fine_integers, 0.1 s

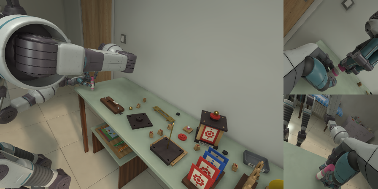R 641 178 126, 0 1 -100, -88 47 1, 17, tips 21 39 153, 34 76 155, 9 77 154. L 638 188 57, 16 -97 -18, -99 -17 1, 20, tips 22 -37 153, 33 -78 154, 9 -78 154. Base. Camera -214 -753 649, 78 41 -47, 51 -86 10
64112,17803,12555,-16095,26940,130,1724,2144,3889,15294,3405,7612,15462,925,7694,15424,63760,18804,5734,14760,-12356,12255,2045,2165,-3719,15329,3283,-7809,15418,917,-7798,15432,0,0,0

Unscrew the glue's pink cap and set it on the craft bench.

64045,17862,12537,-21620,22784,14,228,2273,5322,14888,3233,6847,15224,858,6930,15107,63720,18893,5712,14758,-12327,12298,588,2289,-6248,14516,3155,-6423,14943,806,-6630,14966,-5,7,-1
